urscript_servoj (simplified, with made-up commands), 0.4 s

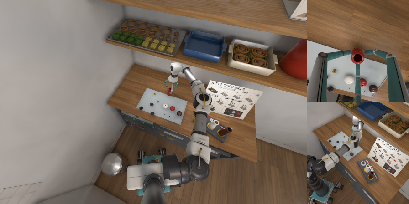R joints 91 28 -95 39 -84 89 -40, 712 -250 70, -6 3 -100, -63 -78 2, 52, tips 0 -32 199, 28 16 199, -28 16 199. Torso joints 365. Base. Camera 70 -14 1013, 48 -4 -88, -10 -100 0
servoj([1.5860, 0.4902, -1.6648, 0.6816, -1.4651, 1.5499, -0.7034])
rq_move(179)
set_thumb([0.000, -0.032, 0.199])
set_index([0.028, 0.016, 0.199])
set_middle([-0.028, 0.016, 0.199])
set_torso([0.365])
set_base([0.000, 0.000, 0.0000])

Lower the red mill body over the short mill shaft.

rq_move(193)
set_thumb([0.000, -0.027, 0.199])
set_index([0.024, 0.014, 0.199])
set_middle([-0.024, 0.014, 0.199])
set_base([0.000, 0.000, 0.0001])
